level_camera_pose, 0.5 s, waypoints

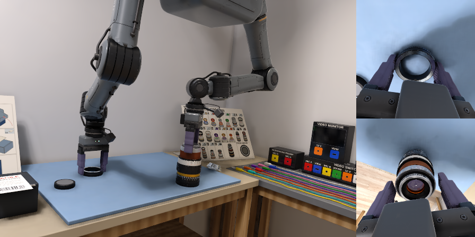R 64 190 972, 0 100 0, 24 0 97, 84. L -280 306 982, 0 100 0, 74 0 67, 73. Base. Camera 334, 1 10 100, 100 -9 0
R516547493500600500524500597084 L430577495500600500574500567073 B500500500

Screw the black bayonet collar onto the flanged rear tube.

R518534496493600501506500600084 L437568495500600500559500581060
